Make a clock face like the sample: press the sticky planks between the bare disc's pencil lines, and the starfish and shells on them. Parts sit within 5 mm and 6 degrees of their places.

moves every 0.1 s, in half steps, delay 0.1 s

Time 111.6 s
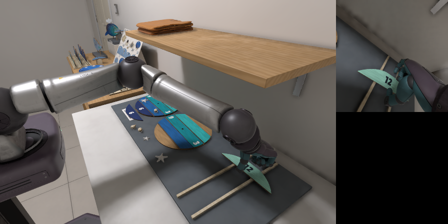C531 R562617356500600500586500551031t516515607i516579608m506544574r490540566l479539559e473551394

R498518500
R498512500
hold
R498504500
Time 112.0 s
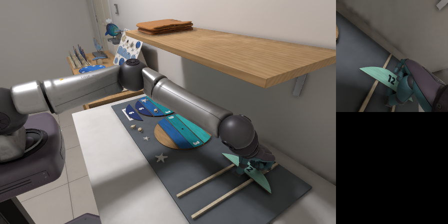C531 R561620356500600500586500551031t516515607i516579608m506544574r490540566l479539559e474553394

hold
Rt501505499i501495500
hold
hold
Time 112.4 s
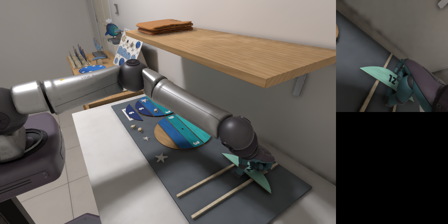C531 R561621356500600500586500551030t516516607i516578608m506544574r490540566l479539559e474553394

Ri500499500
Ri500497499m500500499r500500499l500500499
Rt500503499i500496498m500500497r500500497l500500497
Rl501500497
Rm500500497r500500497
